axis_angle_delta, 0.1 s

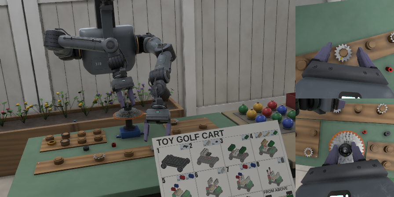R 592 16 153, 46 12 -88, 26 -97 0, 42. L 811 93 56, 58 -27 -76, -42 -91 0, 80. Base. Camera 1991 -170 581, -94 19 -28, 21 97 -6

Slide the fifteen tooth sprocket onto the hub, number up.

right position: 0.0 0.0 -0.1; gripper: 3.2
left position: -0.1 0.0 -1.0
base: 0.0 0.0 0.0
